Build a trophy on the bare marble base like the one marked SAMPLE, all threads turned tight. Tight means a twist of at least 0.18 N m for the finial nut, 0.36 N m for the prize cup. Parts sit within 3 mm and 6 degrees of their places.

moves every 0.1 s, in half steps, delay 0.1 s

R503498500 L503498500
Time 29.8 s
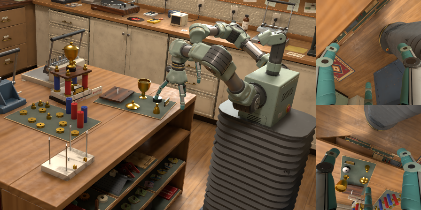C525 R559696767500600500442500419142t500418647i571541647m429541647e616643809 L534694677500600500558500581142t500582647i571459647m429459647e566623615

R503492500 L503492500
R503480500e497484498 L503478500e497482505
R504460501e498466499 L503460500e497464505
R504442501e500448497 L504440501e498446506
R504432501e500440497 L504432501e499440504
R504434501e498440496 L504432501e498440506
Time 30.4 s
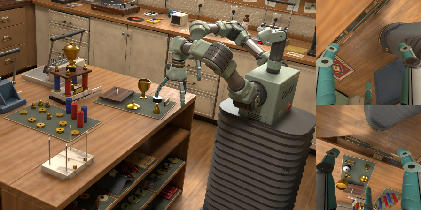C525 R559691767500600500442500419142t500418647i571541647m429541647e616639809 L534690677500600500558500581142t500582647i571459647m429459647e567619615

R502438501e497442498 L504436501e497442505
R502446501e496448499 L502444501e492444504
R502458501e496458502 L502458501e490452503
hold
hold
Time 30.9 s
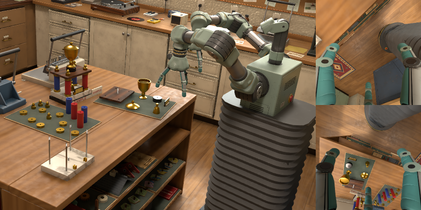C525 R559680767500600500442500419142t500418647i571541647m429541647e616627809 L534678677500600500558500581142t500582647i571459647m429459647e567608616

R504496501
hold
hold
B501501501
B503505504
B507510508
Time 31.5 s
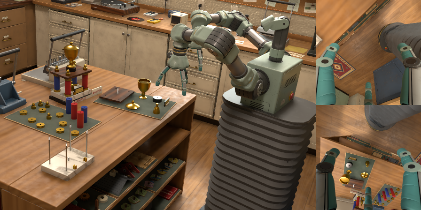C525 R559679767500600500442500419142t500418647i571541647m429541647e615626809 L534677677500600500558500581142t500582647i571459647m429459647e566606615

B511516513
B515523518
B519529522
L499500494 B522534526
B525539530
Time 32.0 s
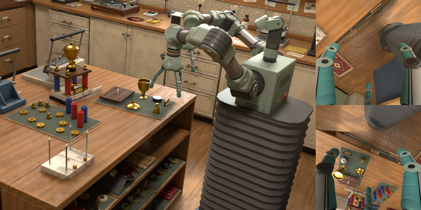C525 R546679759500600500446500416142t500418647i571541647m429541647e600626803 L525677667500600500554500584142t500582647i571459647m429459647e560606607

B528544534
B531548538
B533552541
B534556543
B536559545
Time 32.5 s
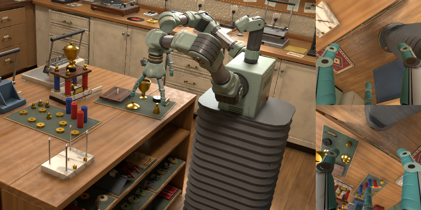C525 R515679734500600500457500410142t500418647i571541647m429541647e562626784 L506677640500600500543500590142t500582647i571459647m429459647e548606585

B538562547
B539563549
B540564550
B540565550
B540565550
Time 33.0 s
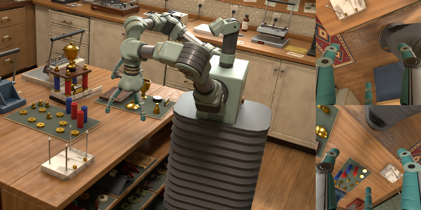C525 R478679693500600500473500404142t500418647i571541647m429541647e516626752 L485677600500600500527500596142t500582647i571459647m429459647e536606553

B539564550
B539563549
B538562547
B537559545
B535556544
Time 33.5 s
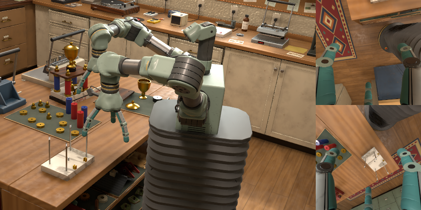C525 R447679645500600500491500400142t500418647i571541647m429541647e475626710 L471677555500600500509500600142t500582647i571459647m429459647e530606518

B533552541
B530548538
B528544534
B525539530
B522534526
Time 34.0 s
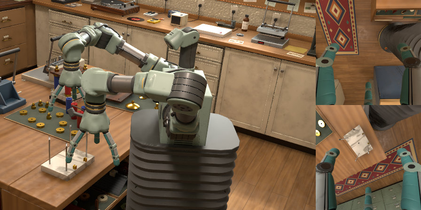C525 R429679603500600500505500400142t500418647i571541647m429541647e447626672 L465677517500600500495500600142t500582647i571459647m429459647e530606489

B518528522
B515523518
B511517513
B507511509
hold
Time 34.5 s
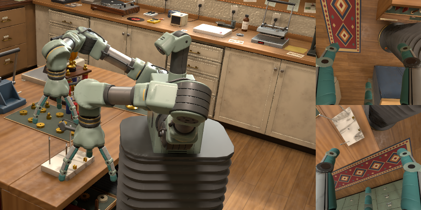C525 R422679580500600500513500401142t500418647i571541647m429541647e435626650 L465677497500600500487500599142t500582647i571459647m429459647e531606474

hold
hold
R507478522500498500500 B500500500
R510462539500496500500t500504500i497498500m503498500
R515452572500492500500t500512500i490494500m510494500
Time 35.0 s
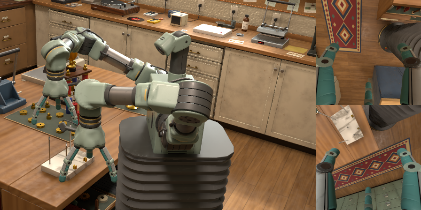C525 R422678580500600500513500401142t500418647i571541647m429541647e434626648 L465677496500600500487500599142t500582647i571459647m429459647e531606473

R522458604500488500500i490494500m510494500
R530470631500484500500t500509499i491495499m509495499
R532484645500482500500t500506500i491495500m509495500
R533492648500482500500t500505500i490495500m510494500
R534496646500484500500t500506500i490494500m510494500
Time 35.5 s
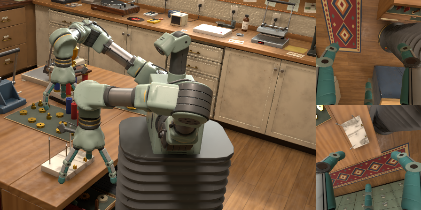C525 R426671598500600500521500402116t500433647i557533647m443533647e438622667 L465677495500600500486500599142t500582647i571459647m429459647e531606473

R534498643501484498500t500507500i490494500m510494500
R536498643501484498500t500508500i490494500m510494500
R538500644501482498500t500508500i490494500m510494500
R540500645500482500500t500508500i490494500m510494500
R540500645500482500500t500508500i490494500m511494500
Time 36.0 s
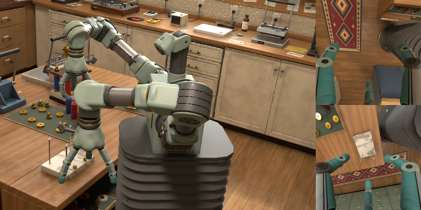C525 R432671625500600500532500405085t500444647i542524647m458524647e448624693 L465677495500600500486500599142t500582647i571459647m429459647e531606472

R542498645500482500500t500509500i489494500m511494500
R544498643501482498500t500511500i489494500m511494500
R545498642503482500500t500512500i489494500m510494500
R548500641503482500500t500512500i495497500m505497500
R550500638502482501500t500512500i496497500m504498500
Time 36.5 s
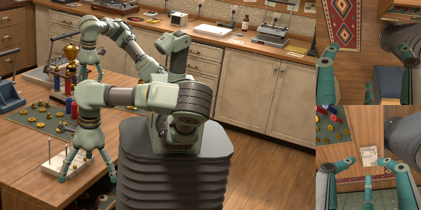C525 R440671653500600500543500410051t500459647i526515647m474515647e465630716 L465677496500600500486500599142t500582647i571459647m429459647e531606472

R553500637500482500500t500509500i499499500m501499500
R553498637500482500500t500507497i488493495m512493495
R553500633501484498500t500503500i499500500m501499500
R553502626503484500500t500506498i493496497m507496497
R542502593501488498500t500498501i504503502m496503502
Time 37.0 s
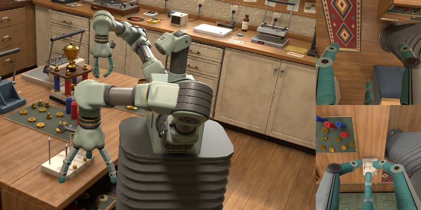C525 R450671680500600499554500416028t500473645i517510645m483510645e486642732 L465677496500600500486500599142t500582647i571459647m429459647e531606472

R527502556500492500500t500500501
Rt500500502
R505498506t500502501
R503496500t500501500
Rm499500500
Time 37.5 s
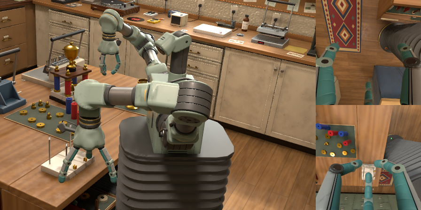C525 R455672692500600499558499419033t500475647i521512647m479512647e495650737 L465677496500600500486500599142t500582647i571459647m429459647e531606473

hold
hold
hold
R504494501
hold
hold
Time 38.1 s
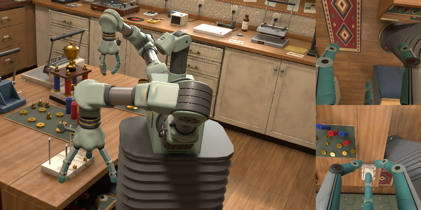C525 R455672692500600500558500419034t500475647i521513647m478512647e495649736 L465677496500600500486500599142t500582647i571459647m429459647e531606473

hold
hold
R503498500 L503496500
R503500500e500496500 L503490500e497492500
Re500494503 L503480500e497482500
Re502492504 L503468500e497470500
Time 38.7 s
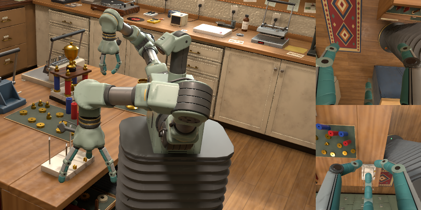C525 R455672692500600500558500419034t500475647i521513647m478512647e495649736 L465676496500600500487500599142t500582647i571459647m429459647e531606473

Re501490506 L503460500e496460499
Re503486507 L503454500e496454499
Re505484506 L503448500e496448499
Re507482507 L503446500e496446499
Re508480506 L503444500e496444499
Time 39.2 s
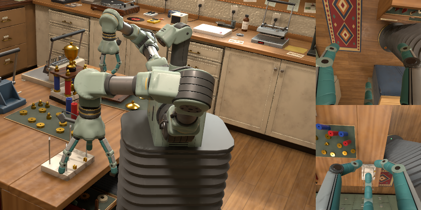C525 R455672692500600500558500419034t500475647i521513647m478512647e496647737 L465668496500600500486500599142t500582647i571459647m429459647e531599473

Re508480506 L503446500e496446499
Re508480503 L503452500e496452499
R503496500e508484503 L503458500e496458499
Re504486501 L503466500e497468500
L501476498e497478500
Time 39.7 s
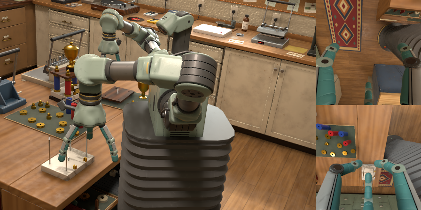C525 R455672692500600500558500419034t500475647i521513647m478512647e498643739 L465659496500600500486500599142t500582647i571459647m429459647e531589472

hold
hold
L503496500
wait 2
R508500516500498500500
R515506530500496500500
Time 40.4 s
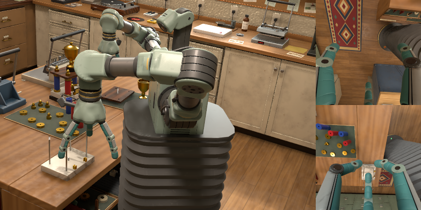C525 R455672692500600500558500419034t500475647i521513647m478512647e498643739 L465657496500600500486500599142t500582647i571459647m429459647e531586472

R522512542500494500500e530544506
R525514547500494500500e539542508
R529514550500494500500e550530508
R537526565500492500500e577530508
R547538587500488500500e610528507
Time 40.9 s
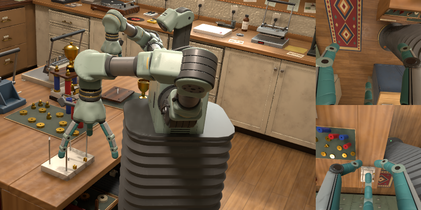C525 R458674699500600499561500421034t500475647i521513647m478512647e504650740 L465657496500600500486500599142t500582647i571459647m429459647e531586472

R557550604503486500500e631524502
R564558614503486500500e646514495
R568560616503484500500e646502488
R570562616502484501500e644488479
R570562613502484501500e630482474
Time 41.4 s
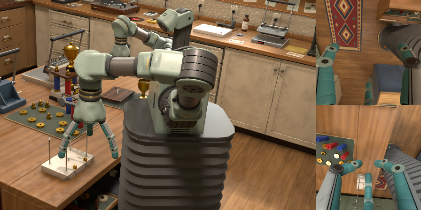C525 R468684717500600499567499426034t500475647i521513647m478512647e528655740 L465657496500600500486500599142t500582647i571459647m429459647e531586472

R571562611502484501500
R574562611502484501500
R575562609502486501500
R578562608502486501500
R579564607502486501500e561514472
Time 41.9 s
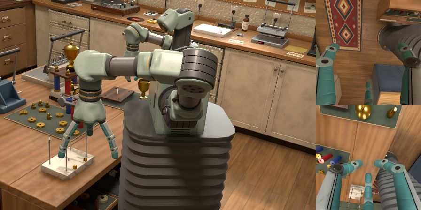C525 R481697739500600499575499434034t500475647i521513647m478512647e550653734 L465657496500600500486500599142t500582647i571459647m429459647e530586472

R581564608502484501500e549516476
R580564605502484501500e539518479
R583562605503484500500e529516484
R584562603501484498500
R585562601501484498500
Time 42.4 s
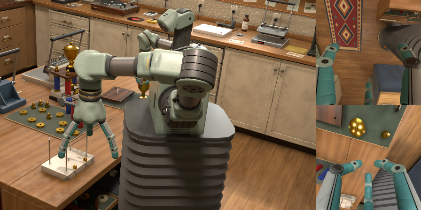C525 R496709760500600499581500442034t500475647i521513647m478512647e559655729 L465657496500600500486500599142t500582647i571459647m429459647e530586473

R585564601502484501500
R585562601502484501500
R588562601502484501500e484526506
R588562601503484500500
R586562600503484500500
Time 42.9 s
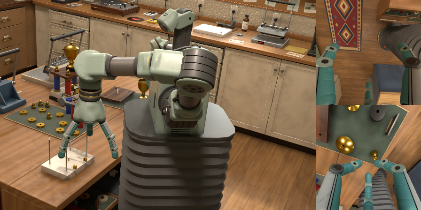C525 R512722780500600499587500451034t500475647i521513647m478512647e560658729 L465657496500600500486500599142t500582647i571459647m429459647e530586473

R583562595503486500500
R580560591501486498500
R571552579501488498500
R558544563503490500500
R546534549503492500500
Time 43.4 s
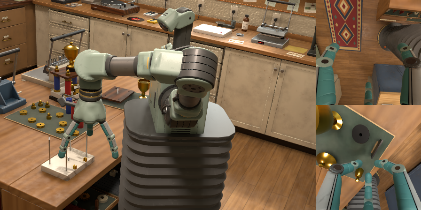C525 R528735798500600499592500460034t500475647i521513647m478512647e549663733 L465657496500600500486500599142t500582647i571459647m429459647e530586472

R535524534
hold
hold
hold
hold
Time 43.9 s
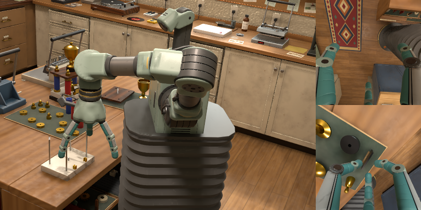C525 R534740805500600500593500463034t500475647i521513647m478512647e535665737 L465657496500600500487500599142t500582647i571459647m429459647e530586472

hold
hold
hold
hold
R500496497
hold
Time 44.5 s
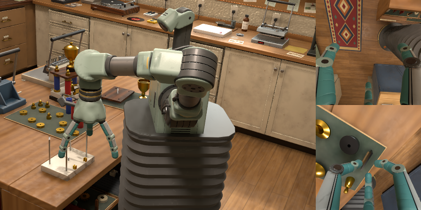C525 R534740805500600500593500463034t500475647i521513647m478512647e534665737 L465657496500600500486500599142t500582647i571459647m429459647e530586472

hold
hold
hold
R501522491503500500500
R500546486507500500500t500505500i496497500m504498500e544540482
R502564484
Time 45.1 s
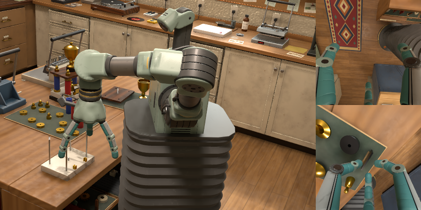C525 R534740805500600500593500463034t500475647i521513647m478512647e535666736 L465657496500600500486500599142t500582647i571459647m429459647e530586472

R501562488t500505500i495497500m505497500
R499542494t500505500i495497500m505497500
R501524496t500505500i495497500m505497500
Rt500505500i495497500m505497500
Rt500505500i495497500m505497500
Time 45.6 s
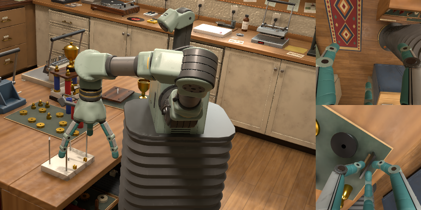C525 R533751803500600503593501463018t500483647i515508647m485509647e538673734 L465657496500600500486500599142t500582647i571459647m429459647e530586472

Rt500505500i495497500m505497500
Rt500505500i495497500m505497500
Rt500500499i499499499m505497499
Rm506496499
R501484498t500508497i492495496m507495496
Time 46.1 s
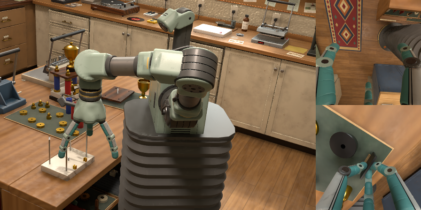C525 R534751803500600503593501463007t500487647i509506648m491506648e538673734 L465657496500600500486500599142t500582647i571459647m429459647e530586472

R501462498t500520490i478487485m519488486
R502440497t500530481i468481472m529482472
R502428497t500532478i467479468m532479467
R495424489i467479467
R482424477t500530478m532480466
